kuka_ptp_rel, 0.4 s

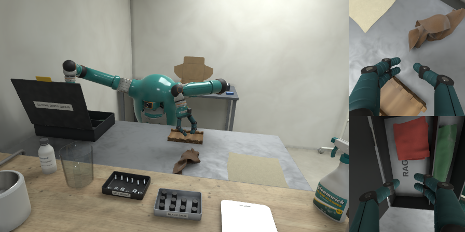R joints 141 102 -93 97 -74 97 26, 490 -421 173, 14 0 -99, -99 0 -14, 30, tips 0 -24 145, 12 23 147, -12 23 146. L joints 127 78 -86 107 -97 96 0, 556 304 102, 26 34 -90, 59 -80 -13, 26, tips 0 22 145, 12 -21 146, -12 -21 146. Torso joints 370. Base. Camera 1670 389 621, -92 -14 -36, -16 99 3

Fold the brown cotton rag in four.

R: GRIP(30.4)
L: PTP_REL {A1 -1.80, A2 0.22, A3 -1.62, A4 2.26, A5 -7.35, A6 -3.13, A7 -8.65}
L: GRIP(26.3)
